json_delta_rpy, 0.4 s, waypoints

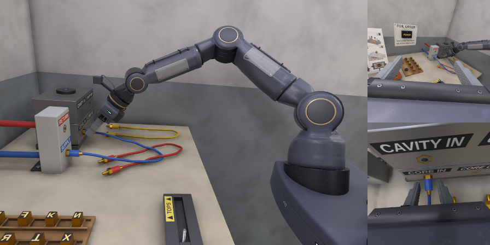R 708 -379 48, 63 -1 -78, -1 -100 0, 36. L 331 201 323, 80 -60 -7, -59 -80 9, 110. Base. Camera 527 353 348, -16 -93 -33, -99 13 10

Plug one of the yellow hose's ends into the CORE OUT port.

{"right": {"position": {"x": -48.9, "y": -41.8, "z": 26.7}, "rotation": {"roll": 0.3, "pitch": 0.3, "yaw": 0.0}, "grip": 0.30}, "left": {"position": {"x": -0.5, "y": 0.4, "z": 0.2}, "rotation": {"roll": 0.0, "pitch": -0.1, "yaw": 0.0}}, "base": {"forward": 0.2, "left": 0.0, "turn_left": 0.0}}
